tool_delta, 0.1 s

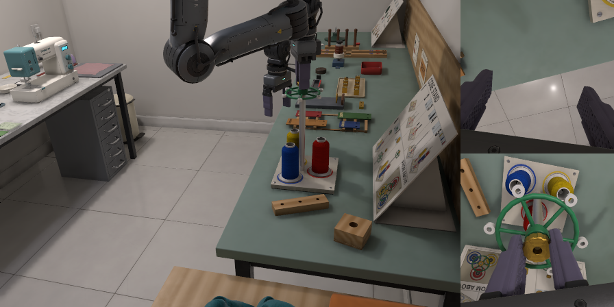R 177 389 1134, 0 100 0, -8 0 100, 28. L 128 550 1357, 0 100 0, -67 0 -74, 94. Base. Camera 688, -3 47 88, 100 7 0

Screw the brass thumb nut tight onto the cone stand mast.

R499500500500500557472 L500500500 B500500500
